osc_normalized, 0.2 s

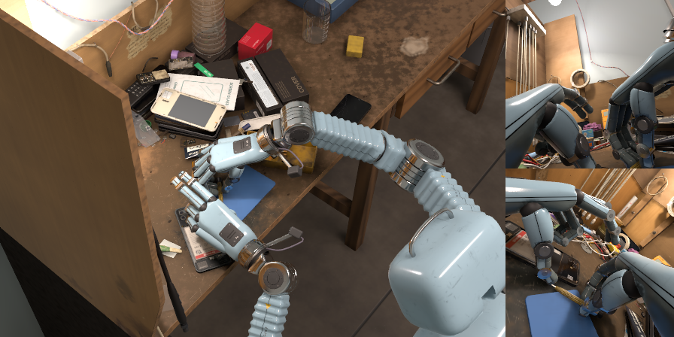R 773 -48 779, 1 1 -100, 71 70 1, 6, tips 18 80 126, 23 102 128, 5 103 128, -11 109 123, -28 111 106. L 763 17 820, 71 -38 -59, -70 -24 -68, 108, tips 14 -29 126, 25 -155 128, 6 -155 127, -9 -63 72, -21 -61 62. Camera 79 683 2145, 39 -47 -79, -77 -64 0

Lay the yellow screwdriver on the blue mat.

[0.000, 0.000, 0.000, 0.000, 0.000, 0.000, 0.87, -0.012, -0.055, 0.016, 0.002, -0.001, -0.007, 0.000, 0.000, 0.000, 0.000, 0.000, 0.000, 0.000, 0.000, 0.000, 0.000, 0.000, 0.000, 0.000, 0.000, 0.000, -1.00, 0.000, 0.000, 0.000, 0.000, 0.000, 0.000, 0.000, 0.000, 0.000, 0.000, 0.000, 0.000, 0.000, 0.000, 0.000]
